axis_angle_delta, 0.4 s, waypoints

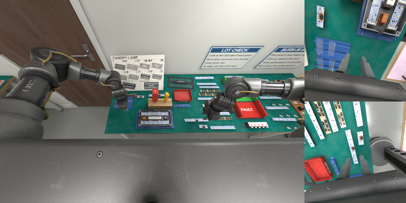R 355 -351 142, 0 0 -100, -100 -1 0, 27. L 449 190 88, 0 -1 -100, -100 1 0, 34. Base. Camera 115 -1 783, 48 0 -88, 0 -100 0

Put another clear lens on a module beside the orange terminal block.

right position: 0.0 0.1 0.0; rotation: -0.53 0.84 0.10 0.1
left position: 9.6 1.3 -0.4; rotation: 0.93 -0.34 -0.13 0.6
base: 0.0 0.0 0.0
